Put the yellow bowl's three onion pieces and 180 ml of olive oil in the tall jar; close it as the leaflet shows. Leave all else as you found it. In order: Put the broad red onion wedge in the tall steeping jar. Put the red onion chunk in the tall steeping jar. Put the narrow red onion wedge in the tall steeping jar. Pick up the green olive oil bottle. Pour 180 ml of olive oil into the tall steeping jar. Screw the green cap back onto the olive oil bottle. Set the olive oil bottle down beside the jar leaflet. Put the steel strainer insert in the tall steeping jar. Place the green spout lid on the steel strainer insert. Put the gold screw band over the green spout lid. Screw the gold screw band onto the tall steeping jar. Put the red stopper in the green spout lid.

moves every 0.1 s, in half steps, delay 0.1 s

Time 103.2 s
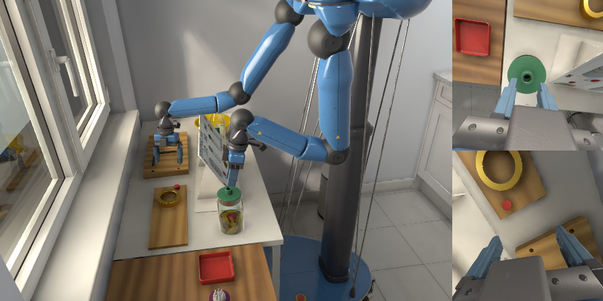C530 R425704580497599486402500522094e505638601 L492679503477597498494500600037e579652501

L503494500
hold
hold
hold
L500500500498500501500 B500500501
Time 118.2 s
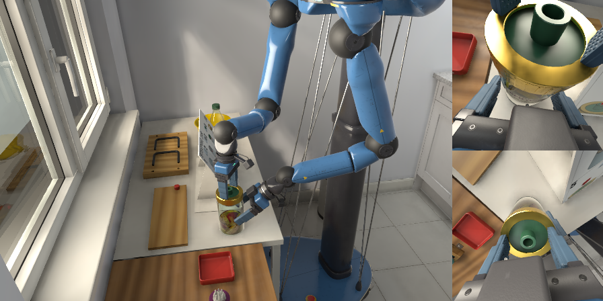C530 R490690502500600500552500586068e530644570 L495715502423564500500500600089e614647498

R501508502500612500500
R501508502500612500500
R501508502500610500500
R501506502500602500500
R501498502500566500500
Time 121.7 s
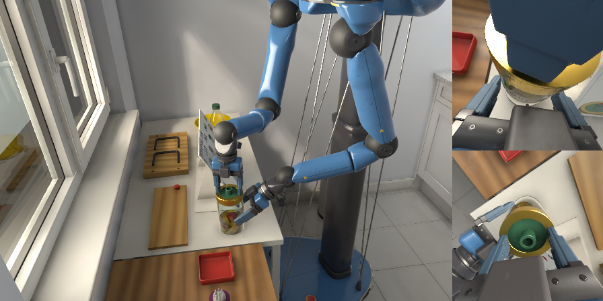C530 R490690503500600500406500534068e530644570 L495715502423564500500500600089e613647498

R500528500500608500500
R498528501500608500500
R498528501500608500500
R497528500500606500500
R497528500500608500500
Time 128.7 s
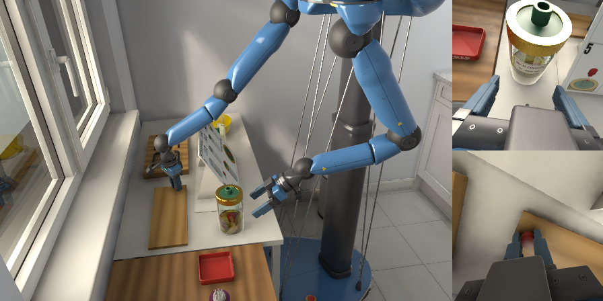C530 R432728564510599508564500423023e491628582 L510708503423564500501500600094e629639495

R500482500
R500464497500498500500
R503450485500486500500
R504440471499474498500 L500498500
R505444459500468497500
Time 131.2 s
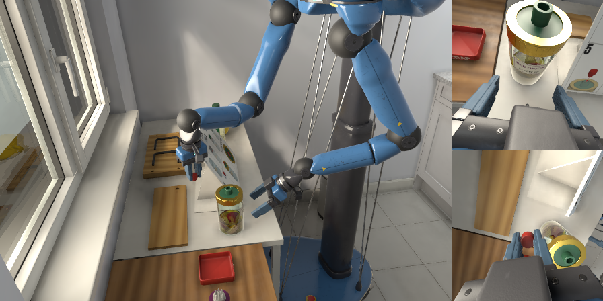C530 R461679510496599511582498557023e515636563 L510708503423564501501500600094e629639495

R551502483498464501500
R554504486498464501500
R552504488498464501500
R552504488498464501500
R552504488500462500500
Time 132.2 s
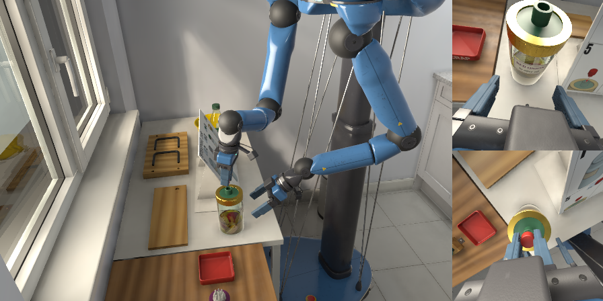C530 R488680503488599503529500596023e532644569 L510708503423564501501500600094e629639495

hold
hold
R500500500
R500502500
R498508501
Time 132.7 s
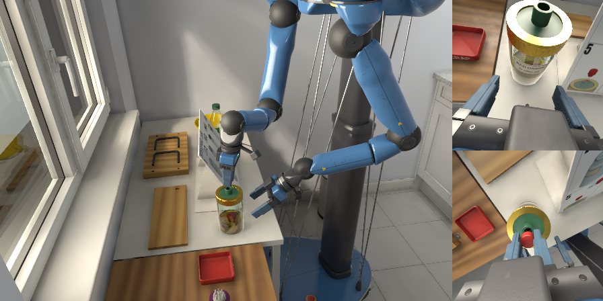C530 R490680502488599504526500597023e532644568 L510708503423564501501500600094e629639495

R500516503
R500518503
R498516501
R500516500
R500518500
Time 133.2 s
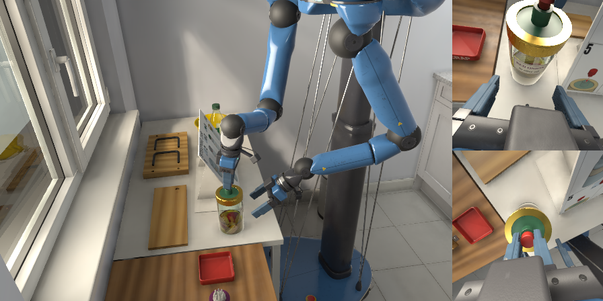C530 R489684503488599504526500597023e532645570 L510708503423564500501500600094e629639495

hold
hold
R500506500
R500506500500498500500
hold
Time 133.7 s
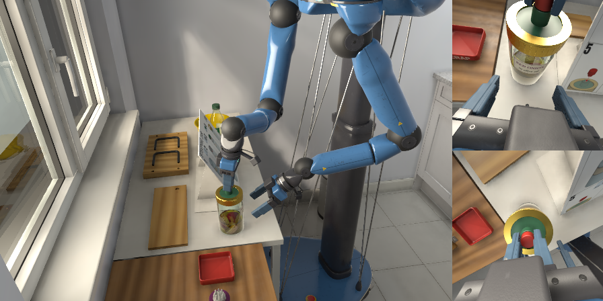C530 R489686503488599503526500597023e533645570 L510708503423564500501500600094e629639495

hold
R500514500
R498522501
R498528501
R498532501
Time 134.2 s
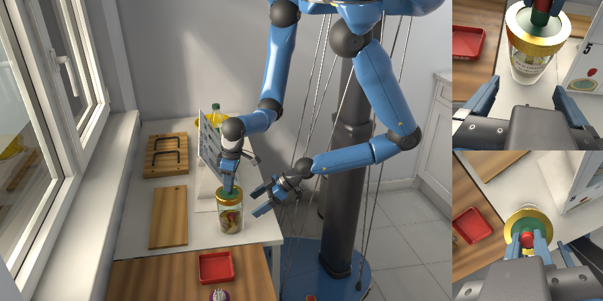C530 R489686503488599503525500597023e533645570 L510708503423564500501500600094e628639495

hold
R498530501
R498520501
R501508502500500497500
R501500502
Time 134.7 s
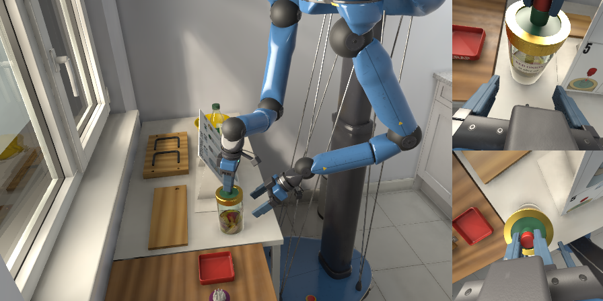C530 R489686503487599503525500597023e533645570 L510708503423564500501500600094e628639495

R500496500
hold
R503496500
hold
hold
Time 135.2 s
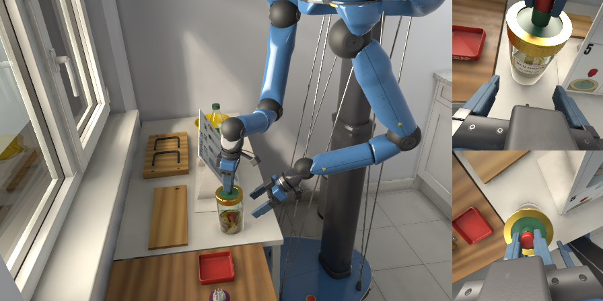C530 R489686503488599503525500597023e533645570 L510708503423564501501500600094e629639495

R500498500500500500540
R500500500500500500540
R500500500500500497540
R500500500500500497540
R500500500500500500540
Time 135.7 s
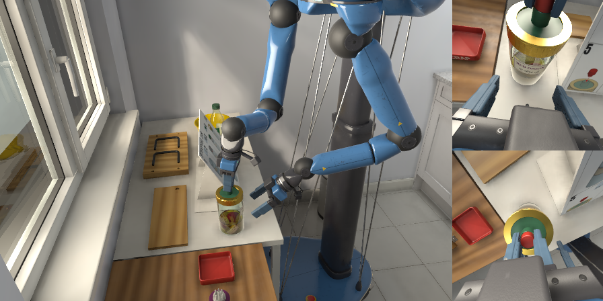C530 R489686503488599503525500597023e533645570 L510708503423564500501500600094e629639495

R500498500500500500540 L503500500
R500490500500500500540 L511492501
R502476499500500500532 L521482500
R506458498494500502500 L526478499
R509446492490500506500 L524478501
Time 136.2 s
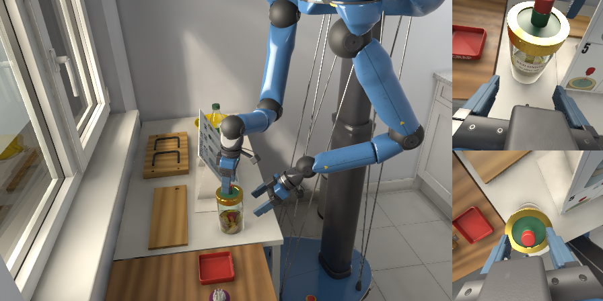C530 R489684503488599503525500597063e532645570 L513706503423564501501500600094e631637494

R514446488486500509500 L516488500
R515450487484500509500
R512464490485500507500
R508476494491500505500
R502488496
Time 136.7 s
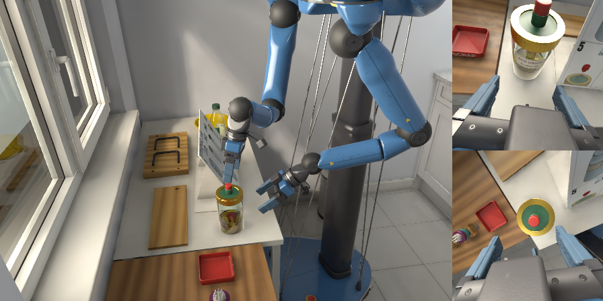C530 R493670500481598490525515596094e535646571 L516703503423564501501500600094e634635493

R500496497498502501500
R500500500
R500500500500500500500
hold
hold
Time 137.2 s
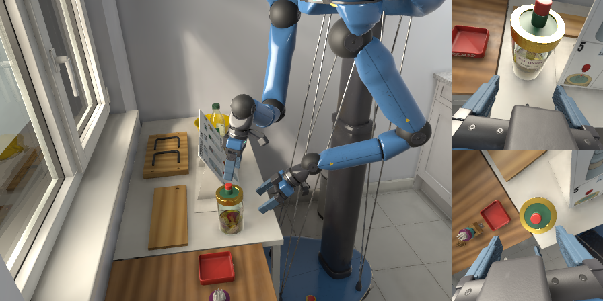C530 R493669499480597488525517595094e535646571 L516703503423564501501500600094e634635493

hold
hold
hold
hold
hold
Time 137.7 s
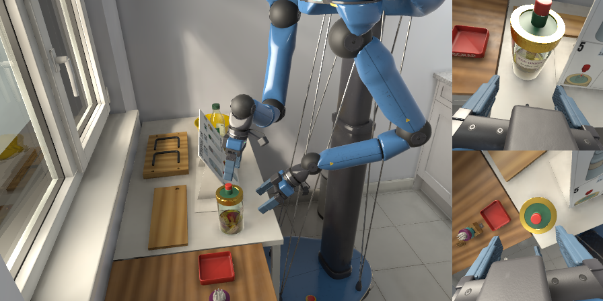C530 R493669499480597488525517595094e535646571 L516703503423564500501500600094e634635493

hold
hold
hold
hold
hold
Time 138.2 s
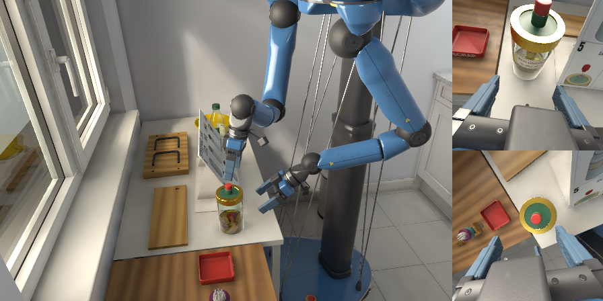C530 R493669499480597488525517595094e535646571 L516703503423564500501500600094e634635493

hold
hold
hold
hold
hold
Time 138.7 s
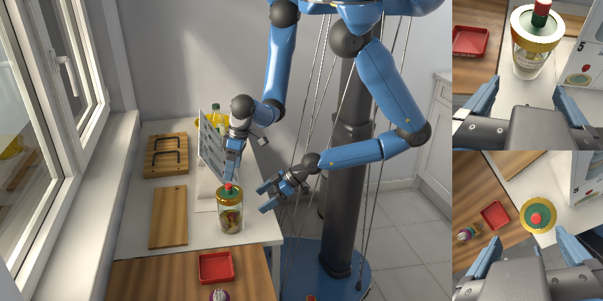C530 R493669499480597488525517595094e535646571 L516703503423564500501500600094e634635493

done
